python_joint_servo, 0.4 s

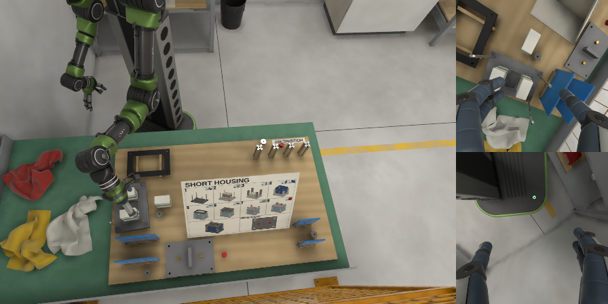R joints 1 -28 84 0 -96 -1, 128 -222 677, 0 0 -100, 100 0 0, 126, tips 0 -75 146, 12 74 147, -12 74 147. L joints 8 19 98 -37 -84 -143, 593 387 1038, -2 18 -98, 58 80 13, 88, tips 0 53 146, 12 -52 147, -12 -52 146. Torso joints 731. Base. Camera 717 747 2075, -40 -12 -91, -41 91 7
right.servo_j([0.010, -0.491, 1.462, -0.006, -1.667, -0.009])
right.gripper.move(0.126)
right.move_thumb(0.000, -0.075, 0.146)
right.move_index(0.012, 0.074, 0.147)
right.move_middle(-0.012, 0.074, 0.147)
left.servo_j([0.145, 0.326, 1.708, -0.639, -1.464, -2.504])
left.gripper.move(0.088)
left.move_thumb(0.000, 0.053, 0.146)
left.move_index(0.012, -0.052, 0.147)
left.move_middle(-0.012, -0.052, 0.146)
torso.move(0.731)
base.move(0.000, 0.000, 0.000)

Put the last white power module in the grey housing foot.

left.servo_j([0.267, 0.330, 1.714, -0.727, -1.722, -2.119])
left.move_index(0.012, -0.052, 0.146)
